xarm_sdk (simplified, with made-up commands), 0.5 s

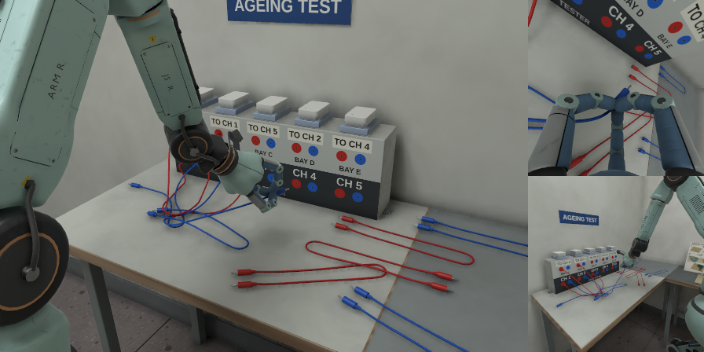R 493 22 115, 69 -19 -69, -3 -97 24, 1, tips 0 -9 132, 5 3 130, -8 7 132. Base. Camera -153 -468 546, 71 56 -43, 61 -79 -3
arm.set_servo_cartesian([493.0, 22.0, 115.0, 160.6, -42.6, 11.8])
arm.set_gripper_position(5)
arm.move_thumb(0.0, -8.8, 132.2)
arm.move_index(5.3, 3.2, 129.6)
arm.move_middle(-7.7, 6.7, 132.4)
base.move(0.0, 0.0, 0.0)

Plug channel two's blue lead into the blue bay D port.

arm.set_servo_cartesian([507.3, -23.9, 156.2, 156.9, -39.3, 34.5])
arm.set_gripper_position(0)
arm.move_thumb(0.0, -0.1, 126.1)
arm.move_index(-1.4, -0.9, 124.8)
arm.move_middle(1.9, -1.4, 123.8)
